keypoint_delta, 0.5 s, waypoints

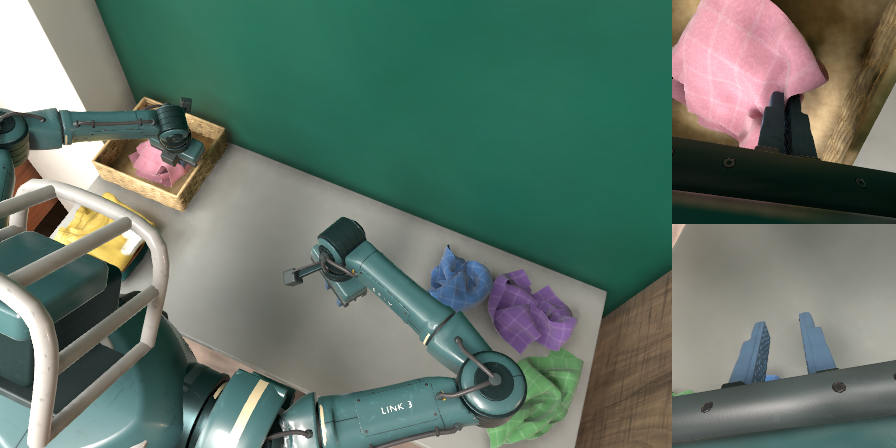R 45 972 389, 0 100 0, -55 0 84, 30. L -317 1091 765, -12 96 25, 91 20 -36, 3. Base. Camera 1911, 4 88 48, 100 -5 0

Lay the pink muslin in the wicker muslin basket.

R500500500 L493506502527503490517506494
